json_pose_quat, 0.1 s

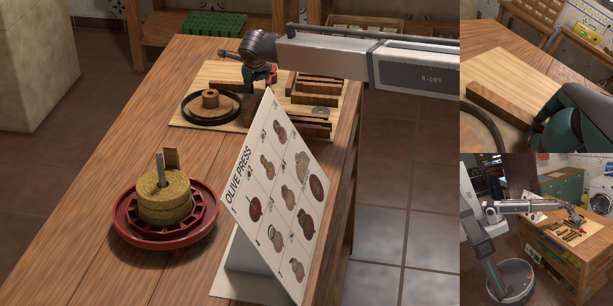R 751 -405 33, 17 0 -99, -1 -100 0, 0, tips 16 40 122, 16 61 122, 7 34 82, -8 29 69, -17 31 60. Base. Camera 286 1400 1137, 23 -78 -58, -97 -25 -5
{"arm": {"position": [0.751, -0.405, 0.033], "rotation": [0.002, -0.997, 0.004, -0.083], "gripper": 0.000, "thumb": [0.016, 0.040, 0.122], "index": [0.016, 0.061, 0.122], "middle": [0.007, 0.034, 0.082], "ring": [-0.008, 0.029, 0.069], "little": [-0.017, 0.031, 0.060]}, "base": [0.000, 0.000, 0.000]}

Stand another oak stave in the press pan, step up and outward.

{"arm": {"position": [0.760, -0.405, 0.054], "rotation": [0.001, -0.996, 0.004, -0.087], "thumb": [0.016, 0.048, 0.119], "index": [0.017, 0.056, 0.121], "middle": [0.007, 0.033, 0.078], "ring": [-0.008, 0.029, 0.066], "little": [-0.016, 0.031, 0.060]}}
